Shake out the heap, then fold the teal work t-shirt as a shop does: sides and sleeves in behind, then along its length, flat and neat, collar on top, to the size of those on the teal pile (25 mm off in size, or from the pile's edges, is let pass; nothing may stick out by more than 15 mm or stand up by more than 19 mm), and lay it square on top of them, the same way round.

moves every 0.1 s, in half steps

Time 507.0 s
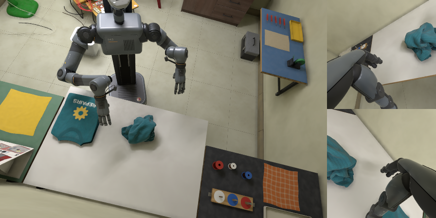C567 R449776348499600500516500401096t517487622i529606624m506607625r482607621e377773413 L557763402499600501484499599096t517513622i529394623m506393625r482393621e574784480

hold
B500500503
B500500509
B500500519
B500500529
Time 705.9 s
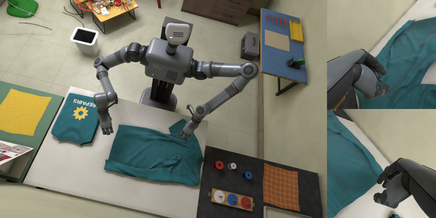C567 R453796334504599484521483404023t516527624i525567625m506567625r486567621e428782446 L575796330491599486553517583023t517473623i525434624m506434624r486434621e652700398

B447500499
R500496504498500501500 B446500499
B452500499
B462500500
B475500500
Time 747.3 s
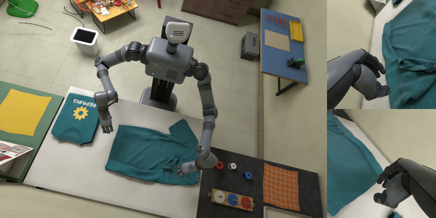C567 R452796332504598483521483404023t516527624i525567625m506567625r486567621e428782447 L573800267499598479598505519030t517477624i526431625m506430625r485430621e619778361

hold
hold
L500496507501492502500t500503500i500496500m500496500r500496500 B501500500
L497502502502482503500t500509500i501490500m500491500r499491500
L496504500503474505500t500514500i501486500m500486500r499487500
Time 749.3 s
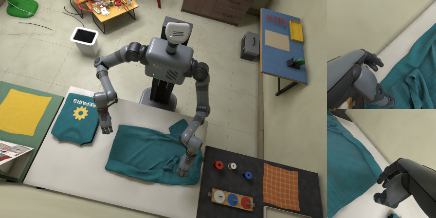C567 R452795332504598483521482404023t516527624i525567625m506567625r486567621e428782446 L567799274498599490530510595078t517501624i528406625m506406625r483407621e613794372

L492502507505466504500
L492502507504466502500
L491504508503466501500
L491504508503464501500
L491504508504464500500
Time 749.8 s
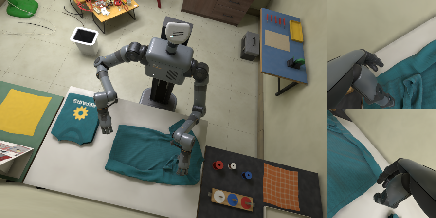C567 R452795332504598483521482404023t516527624i525567625m506567625r486567621e428782446 L565799276499600492496508600078t517501624i528406625m506406625r483407621e606796372

L489508509504466500500
L491508508503466501500
L491510508503466501500
L490510506504466500500
L488510507503464501500
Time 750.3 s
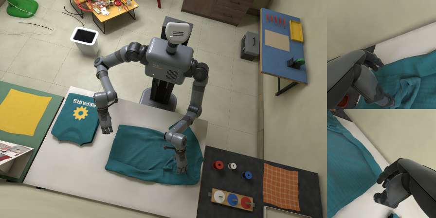C567 R452795332504598483521482404023t516527624i525567625m506567625r486567621e428782446 L563801278500600495467504594078t517501624i528406625m506406625r483407621e597796370

L486510508503464501500
L488510507503466501500
L491512508503466501500
L491512508505466501500
L491508505503474501500
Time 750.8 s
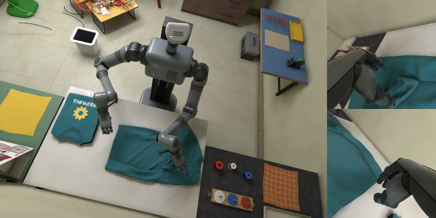C567 R452795332504598483521482404023t516527624i525567625m506567625r486567621e428782446 L559805280500600499435501576078t517501624i528406625m506406625r483407621e588794369

L493506504502482499500
hold
L500502500501498502500
hold
L500500500500500500500
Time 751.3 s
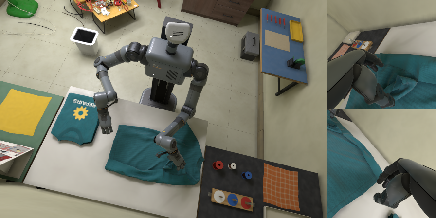C567 R452795332504598483521482404023t516527624i525567625m506567625r486567621e428782446 L558805281500600499429500570078t517501624i528406625m506406625r483407621e585793368

L500500500
L499506498
L502514496
L503520494
L502526492
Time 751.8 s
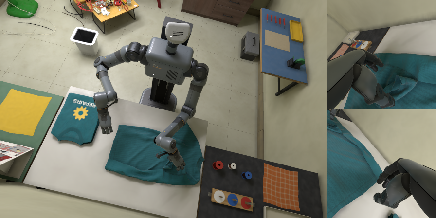C567 R452795332504598483521482404023t516527624i525567625m506567625r486567621e428782446 L558808280500600499429500570078t517501624i528406625m506406625r483407621e585794369

L500528493
L499528494
L500528496502500499500
L501528497
L499528498
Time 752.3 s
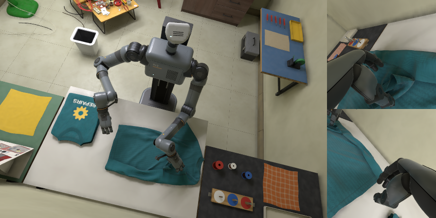C567 R452795332504598483521482404023t516527624i525567625m506567625r486567621e428782446 L559815278500600500429500570078t517501624i528406625m506406625r483407621e585795370

L498530501
L498528501e511504503
L498524504e516502500
L493514508e512502500
L486506512e505502501
